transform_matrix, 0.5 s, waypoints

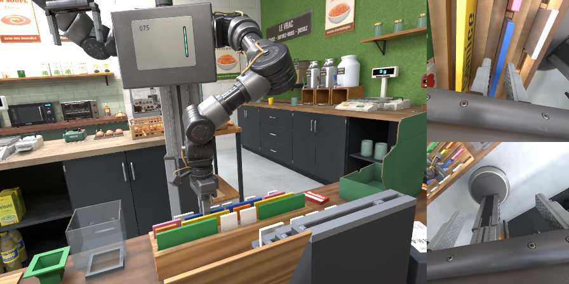R 332 -199 599, 0 0 -100, 0 -100 0, 110. L 397 116 72, 0 0 -100, -93 -38 0, 23. Base. Camera 1046 184 447, -97 -4 -23, -2 100 -8
right matrix: 1.000 -0.001 0.002 0.332 -0.001 -1.000 0.003 -0.199 0.002 -0.003 -1.000 0.599; gripper: 0.110
left matrix: 0.377 -0.926 -0.001 0.397 -0.926 -0.377 -0.001 0.116 0.000 0.001 -1.000 0.072; gripper: 0.023
base: 0.000 0.000 0.000

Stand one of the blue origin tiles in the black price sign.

left matrix: 0.384 -0.923 0.002 0.397 -0.923 -0.384 -0.008 0.116 0.009 0.001 -1.000 0.069; gripper: 0.000
